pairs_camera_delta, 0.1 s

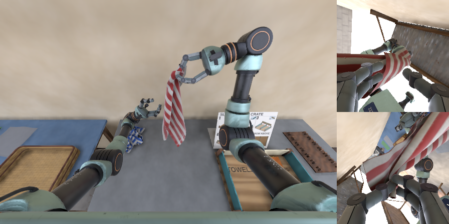R 37 -131 392, -92 32 23, 35 93 10, 0, tips 0 -3 141, 12 6 144, -12 7 145. L -69 -40 583, 73 -36 -58, -64 -65 -41, 34, tips 0 26 146, 12 -25 147, -12 -25 147. Base. Head 0 48. Camera 852, 0 -67 -74

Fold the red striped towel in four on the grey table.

R: position x=+0 y=+0 z=+0 rotation rx=+0.1 ry=+0.0 rz=+0.0 thumb thumb_x=+0 thumb_y=+19 thumb_z=-13 index index_x=+0 index_y=-16 index_z=-9 middle middle_x=+0 middle_y=-18 middle_z=-9 | L: position x=+13 y=+1 z=-2 rotation rx=+0.0 ry=+0.4 rz=+0.9 grip=+1 thumb thumb_x=+0 thumb_y=+0 thumb_z=-1 index index_x=+0 index_y=-1 index_z=+1 middle middle_x=+0 middle_y=+0 middle_z=+1
